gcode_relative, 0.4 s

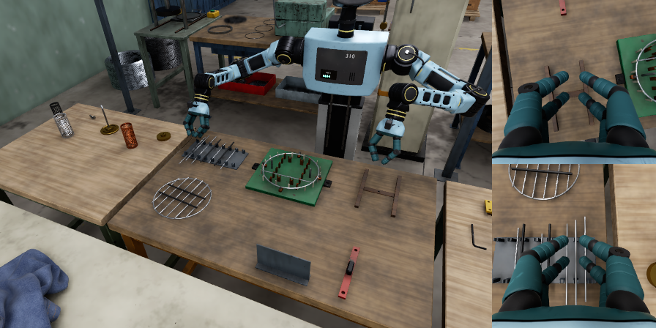R 454 -524 102, 59 -2 -81, -4 -100 0, 14, tips 19 -15 131, 19 15 131, -19 16 131, -19 -15 131. L 491 213 165, 51 -12 -85, -22 -98 0, 14, tips 19 15 131, 19 -15 131, -19 -15 131, -19 15 131. Base. Camera 1482 167 871, -72 -32 -61, -37 93 -6

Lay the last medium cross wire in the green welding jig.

T1 G91 G1 X0.2 Y-1.9 Z-7.3 A0.3 B-0.1 C0.3 S14.6
T2 G91 G1 X0.0 Y0.0 Z0.0 A0.0 B0.0 C0.0 S14.0
